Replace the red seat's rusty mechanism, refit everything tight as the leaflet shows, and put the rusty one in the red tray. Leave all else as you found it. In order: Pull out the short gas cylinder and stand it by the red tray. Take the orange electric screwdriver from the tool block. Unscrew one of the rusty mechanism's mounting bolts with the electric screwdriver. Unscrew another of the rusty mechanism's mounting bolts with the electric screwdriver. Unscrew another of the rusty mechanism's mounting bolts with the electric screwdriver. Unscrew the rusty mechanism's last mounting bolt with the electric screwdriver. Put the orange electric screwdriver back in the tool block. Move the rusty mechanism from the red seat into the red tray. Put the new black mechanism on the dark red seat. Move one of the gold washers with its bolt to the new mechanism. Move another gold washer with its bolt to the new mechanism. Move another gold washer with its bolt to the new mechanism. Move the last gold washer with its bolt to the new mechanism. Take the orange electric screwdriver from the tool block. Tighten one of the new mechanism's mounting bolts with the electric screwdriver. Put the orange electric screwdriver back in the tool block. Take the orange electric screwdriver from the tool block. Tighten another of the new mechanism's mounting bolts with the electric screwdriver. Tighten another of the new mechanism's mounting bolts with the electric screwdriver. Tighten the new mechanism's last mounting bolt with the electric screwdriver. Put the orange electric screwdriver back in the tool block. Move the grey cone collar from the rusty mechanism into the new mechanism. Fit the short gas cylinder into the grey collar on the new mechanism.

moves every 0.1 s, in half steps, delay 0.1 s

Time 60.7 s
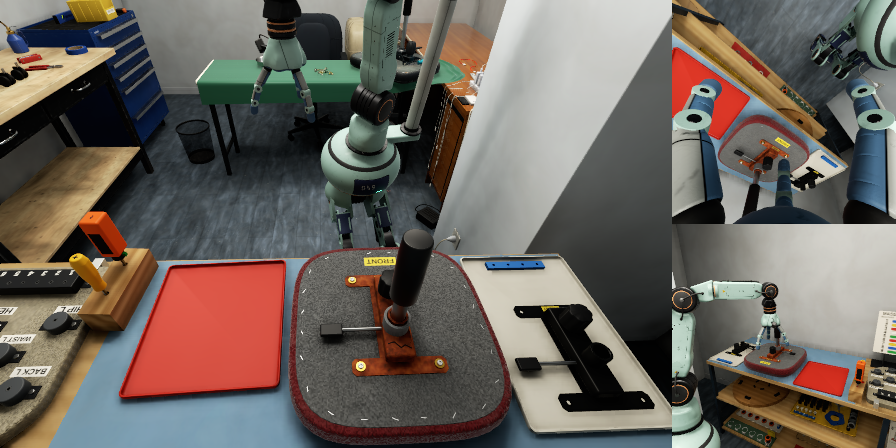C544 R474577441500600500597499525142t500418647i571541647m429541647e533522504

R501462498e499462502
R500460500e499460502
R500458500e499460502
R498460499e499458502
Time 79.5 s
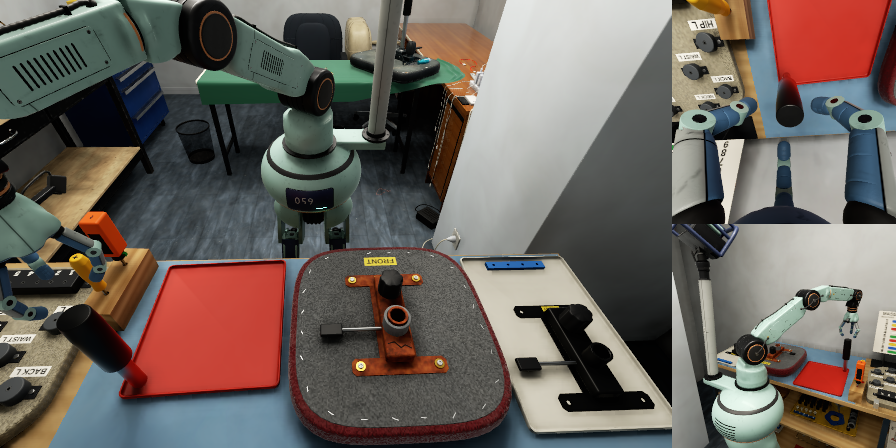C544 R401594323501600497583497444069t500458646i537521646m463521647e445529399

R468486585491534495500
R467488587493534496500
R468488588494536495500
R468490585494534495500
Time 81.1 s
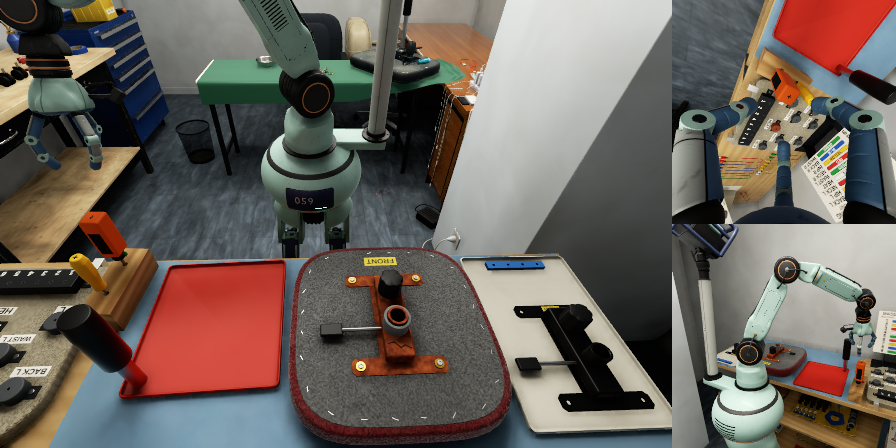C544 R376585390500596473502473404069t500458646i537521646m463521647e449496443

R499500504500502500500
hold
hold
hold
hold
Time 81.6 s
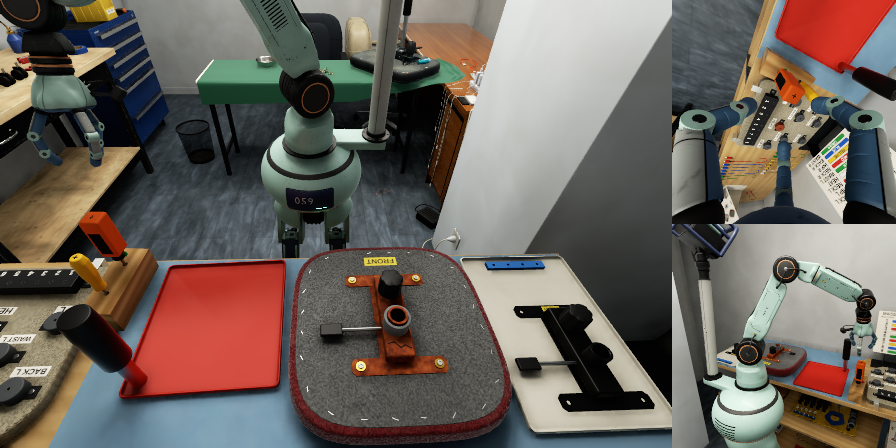C544 R375585392499596472499472404069t500458646i537521646m463521647e449495444

hold
R498500499
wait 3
R501528490
R501558480
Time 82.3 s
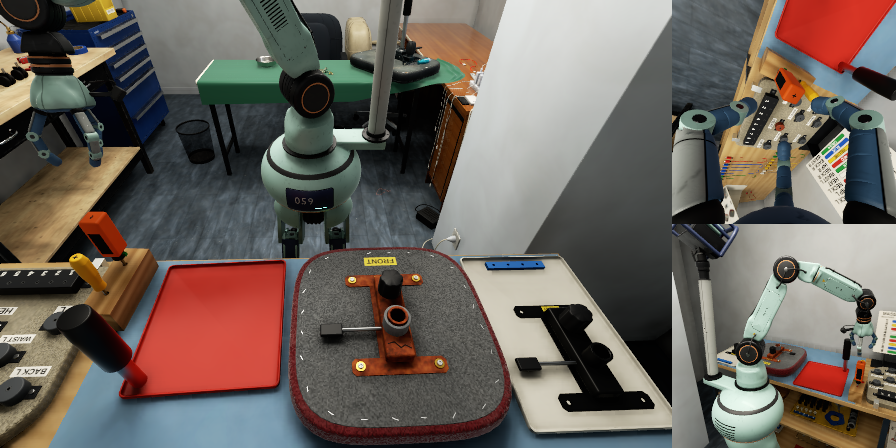C544 R375585392499596472499472404069t500458646i537521646m463521647e449495444

R499580473
R500586472500498500500
R501584474
R501576477
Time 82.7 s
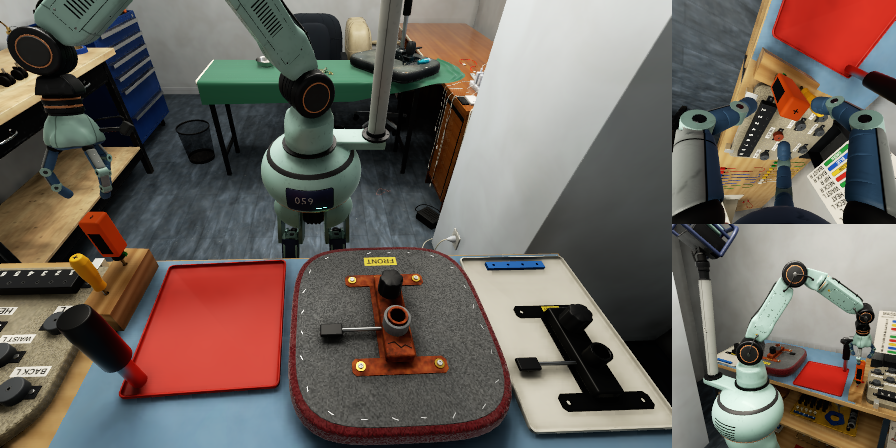C544 R375603386500596473500473404069t500458646i537521646m463521647e443500439

R499574479
R499572479
R501570480
R500566482
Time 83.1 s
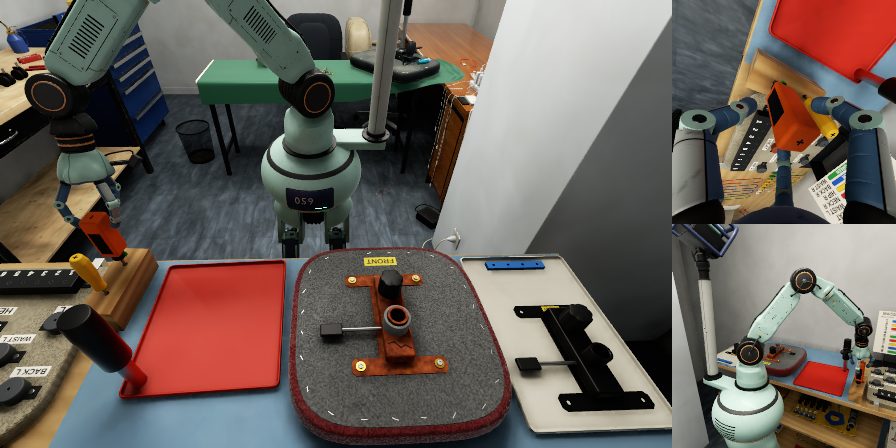C544 R375619381500596473500473404069t500458646i537521646m463521647e436506433

R500554484
R502540488
R502522494
hold
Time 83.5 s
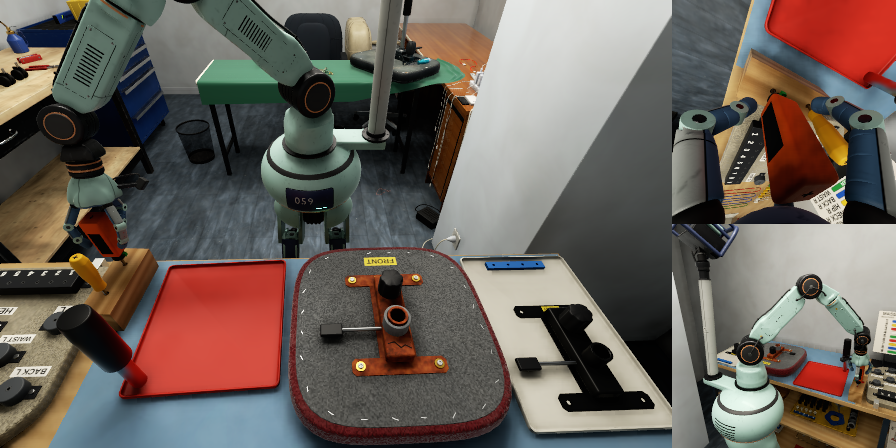C544 R375630378500596472500472404069t500458646i537521646m463521647e432512428

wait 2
Rt500504500i496498500m504498500
hold
Rt500504500i496498500m504498500
Rt500504500i496498500m504497500
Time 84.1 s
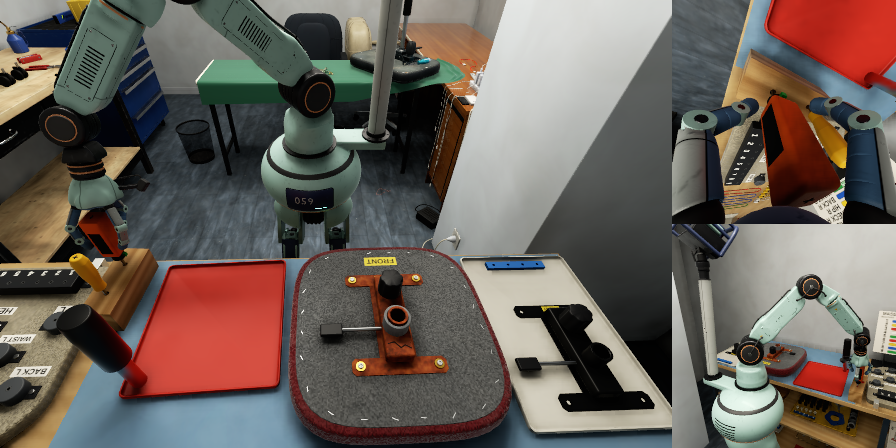C544 R375630378500596472500472404064t500460646i535520646m466520647e431512428

Rt500504500i496498500m504497500
Rt500504500i496498500m504497500
Rt500504500i496498500m505498500
Rt500504500i496498500m500501500
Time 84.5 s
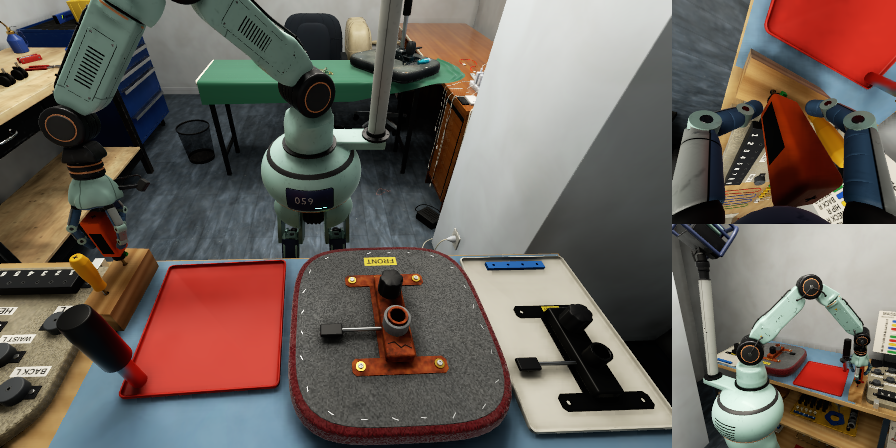C544 R375630378500596472500472404055t500465646i531518646m469517647e431512428

R500500500t500504500i496498500
Rt500504500i496498500
Rt500504500i496498500
Rt500504500i496498500
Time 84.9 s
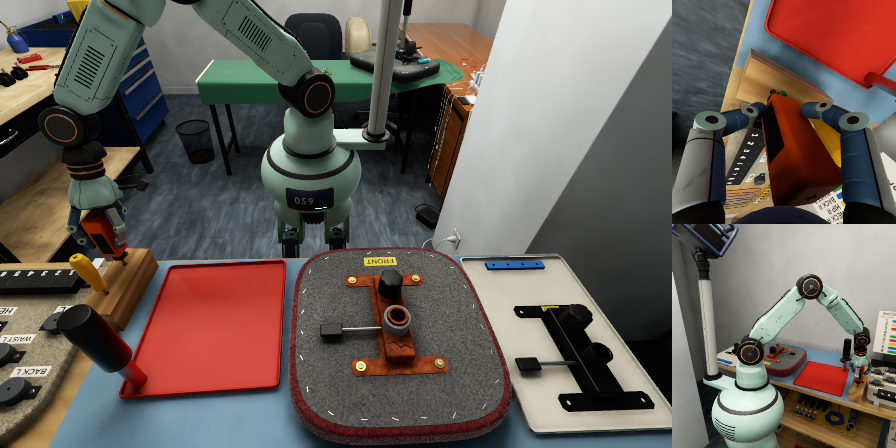C544 R375630378500596472500472404048t500470646i526516646m469518647e431512428

Rt500504500i501500500
Rt500504500i501500500
Rt500504499i493495498m508496498
Rt500513494i480488491m521488492
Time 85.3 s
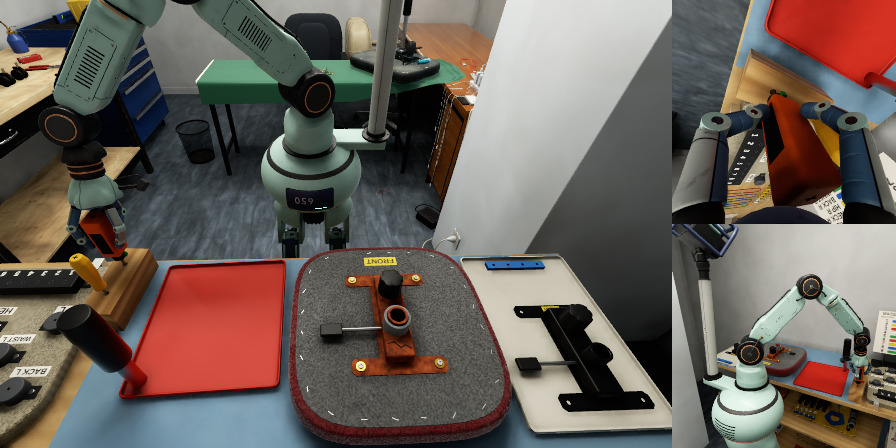C544 R375630378500596472500472404045t500474647i526515647m469518647e431512428

Rt500522488i470482482m531482484
Rt500524487i468483480m533481482
R500486500i469484481m532482483
R500464500t500522489
R500444500
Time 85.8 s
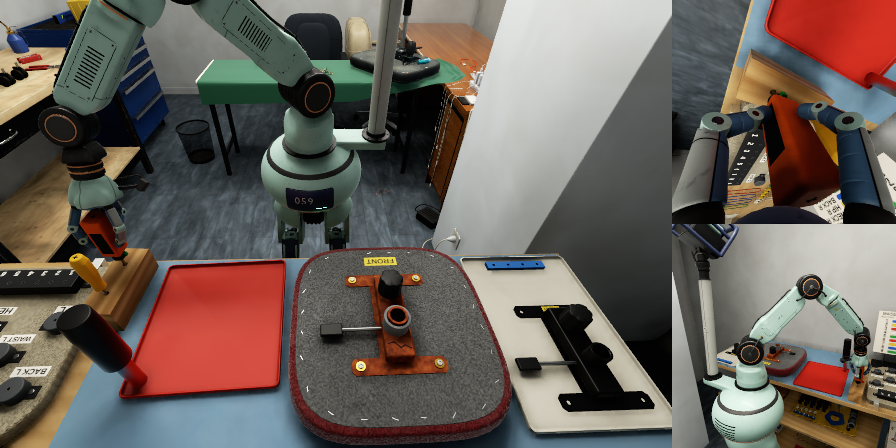C544 R375630378500596472500472404039t500476645i523512646m471516646e432512428

R500434500
R510428501500498500500
R530426502500492500500
R557440503500484500500
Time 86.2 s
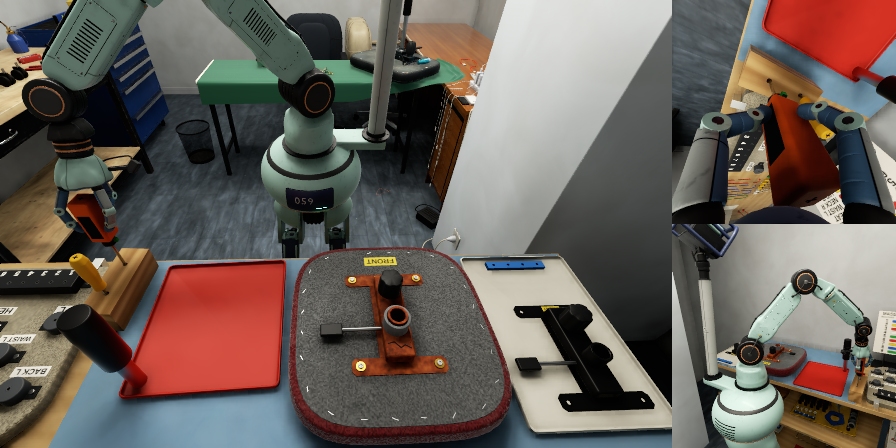C544 R376616378500596472500472404039t500476645i523512646m471516646e437506432

R584468505500478500500
R600486505500476500500
R604492506501474498500
R607494506501472498500
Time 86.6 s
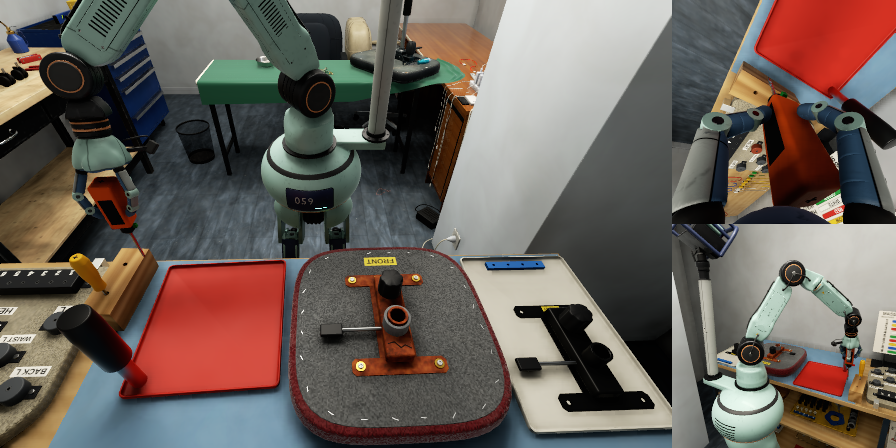C544 R392608379503596472514472405039t500476645i523512646m471516646e449498436

R605494505500474497500
R605492505500474497500
R606492507500472500500
R606492507500472500500
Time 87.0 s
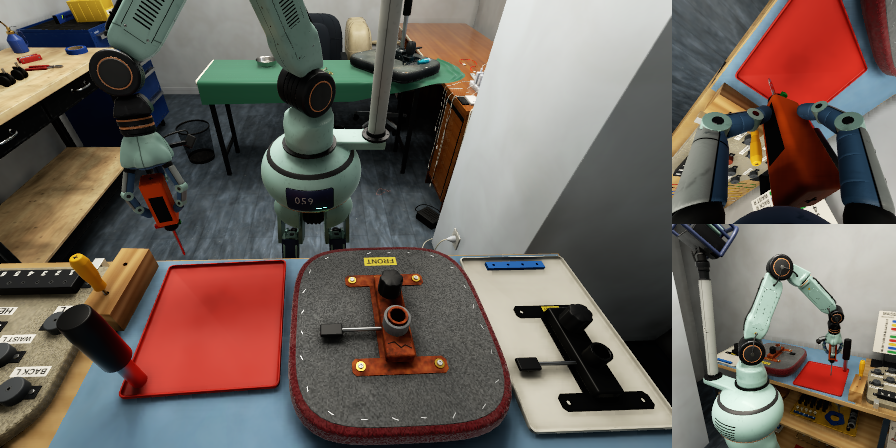C544 R416607380509596474533472410039t500476645i523512646m471516646e462492441

R607492506501474498500
R605492505501472498500
R605492505498472499500
R605492505498474499500
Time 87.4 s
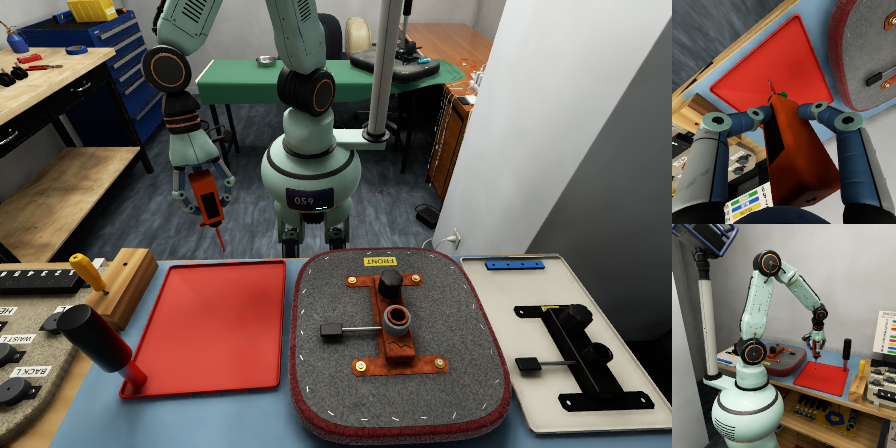C544 R439605381513596477551473418039t500476645i523512646m471516646e473489447

R605492505500474497500
R607492506501472498500
R605492505501472498500
R605492505500474497500
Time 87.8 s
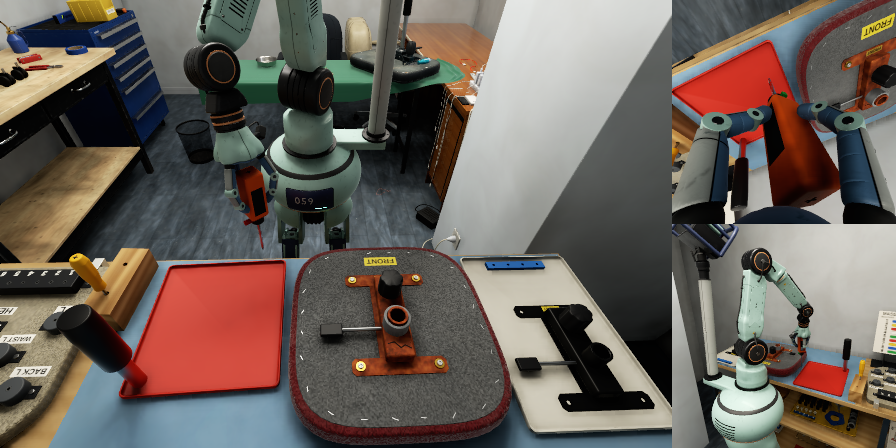C544 R462604382518596480566473430039t500477645i523512646m471516646e480487454

R608492504500474497500
R608492504498472499500
R607492503498472499500
R607492503500474497500i468485481
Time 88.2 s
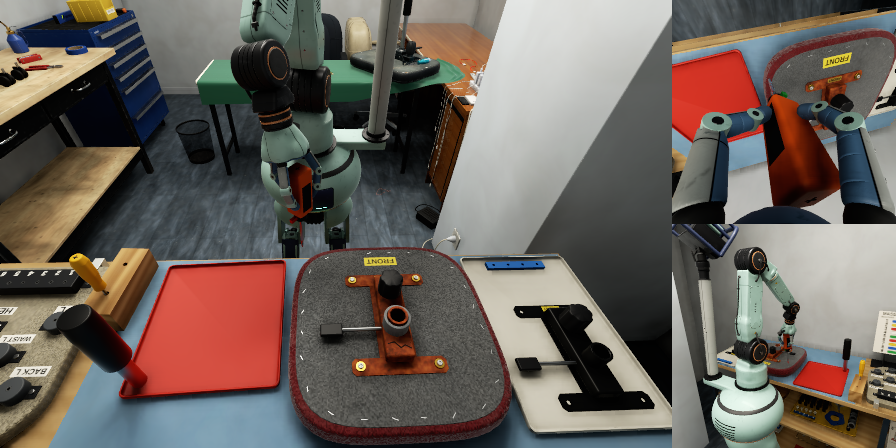C544 R486603383521596484579473445039t500476645i523512646m471516646e483486459

R607492503500474497500
R607492503500472497500
R607492503500472497500
R608492504500474497500
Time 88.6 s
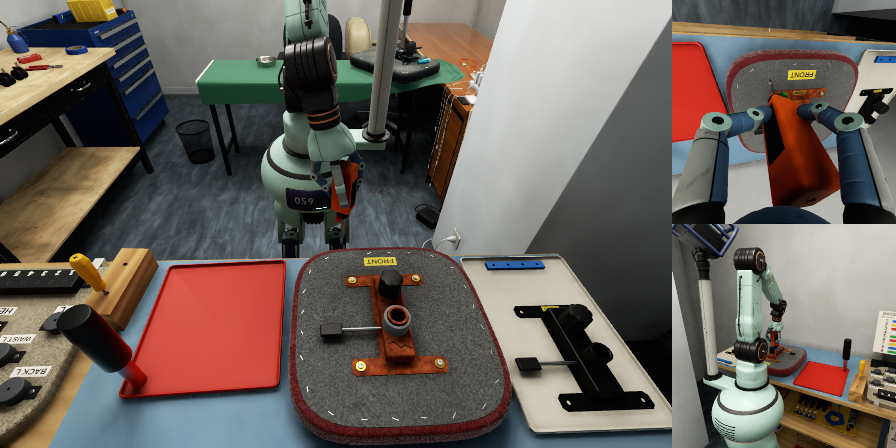C544 R509602384524596488588473462039t500477645i523513646m471515646e483486458

R607492503500474497500
R607492503500474497500
R607492503500474497500
R602492502500474497500
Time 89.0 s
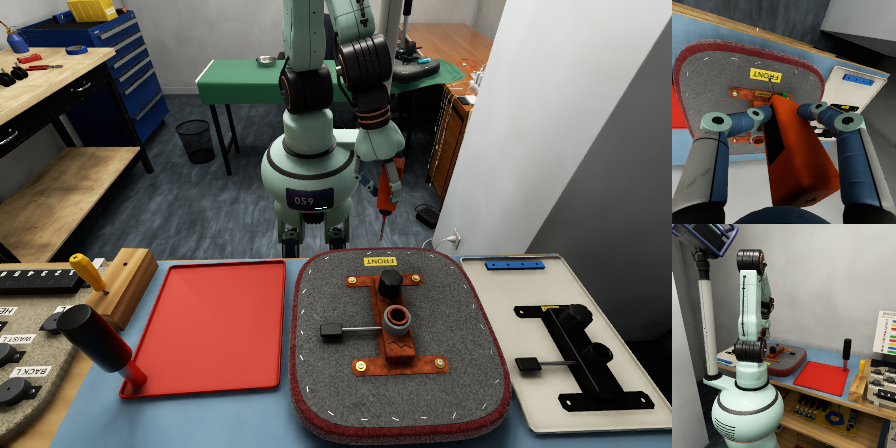C544 R532600386526596493594473480039t500477645i522513646m471515646e487487453

R592494502501476498500
R576494503501482498500
R557494501500488497500
R541496501500490497500
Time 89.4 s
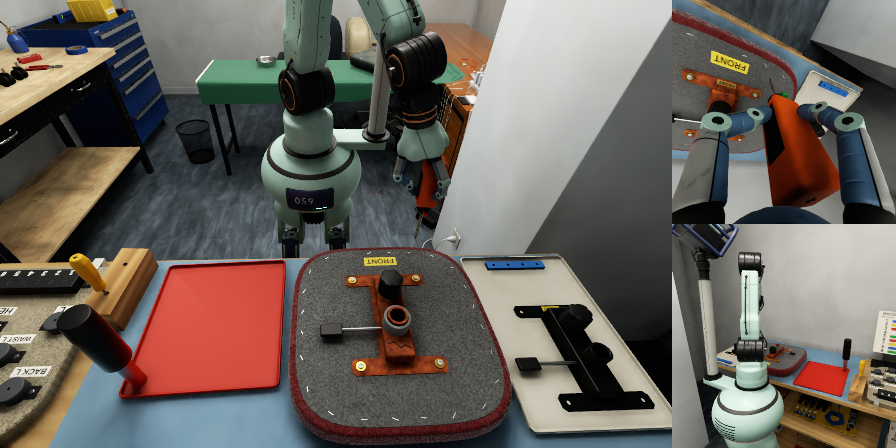C544 R552599387526596498596474496039t500477645i522513646m471515646e493489446

R531498500500492497500
R521496499500494497500i469484481m533484483
hold
R502498501
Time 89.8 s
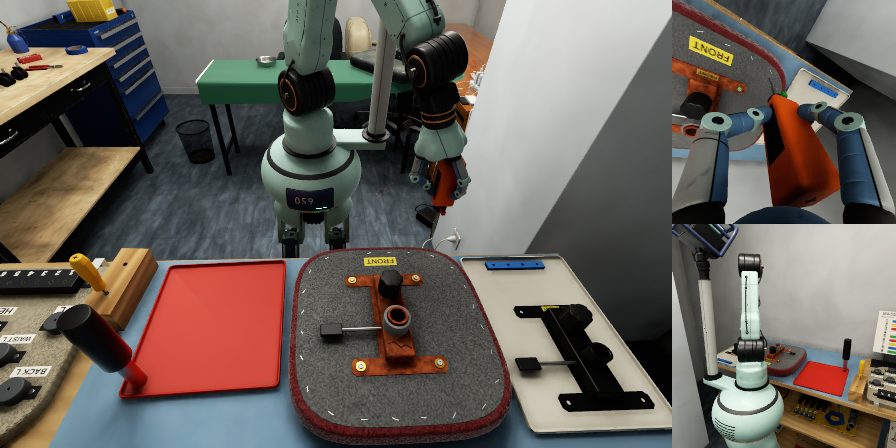C544 R559599387527596499596473502039t500477645i522513646m471515646e496490443

hold
hold
B500502500
B500506500
B500513500
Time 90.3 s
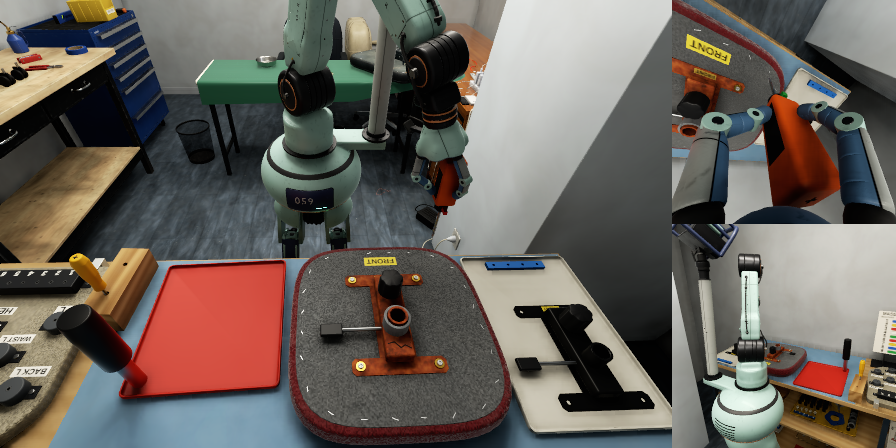C544 R559599387528596499596472502039t500477645i523512646m471516646e497490443

B499520500
B499526500
B500530499
B500532499
